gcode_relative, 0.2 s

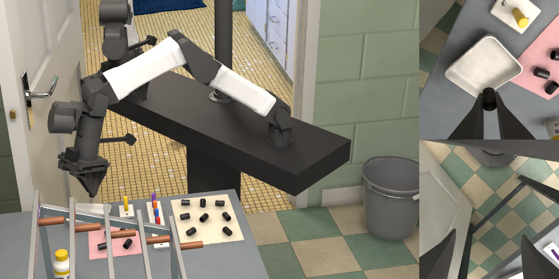R 260 -49 202, 2 5 -100, -5 100 5, 75. L 531 98 86, 32 0 -95, -3 100 -1, 15. Camera 1362 1291 1006, -63 -61 -48, -69 73 -1

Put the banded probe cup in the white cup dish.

T2 G91 G1 X7.1 Y-7.5 Z-25.9 A0.8 B2.0 C-0.3 S12.6
